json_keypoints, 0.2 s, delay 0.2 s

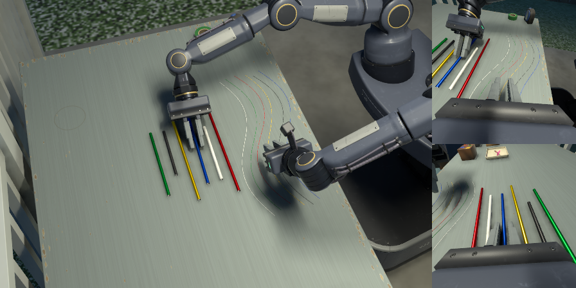R 728 -107 15, 17 81 -55, 98 -21 0, 16. L 574 25 64, -3 -81 -59, -100 3 0, 16. Camera 1057 714 1196, -25 -54 -80, -90 44 -2
{"right": {"points": [707.5, -204.7, 81.6, 710.5, -103.3, 15.0, 746.2, -110.8, 15.1]}, "left": {"points": [577.3, 121.8, 134.7, 556.2, 25.2, 64.4, 592.0, 24.0, 64.4]}}

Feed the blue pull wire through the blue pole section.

{"right": {"points": [708.5, -203.5, 80.8, 713.0, -102.5, 14.1, 745.8, -109.4, 14.2]}, "left": {"points": [577.3, 121.7, 134.9, 556.1, 25.1, 64.5, 592.0, 23.9, 64.5]}}
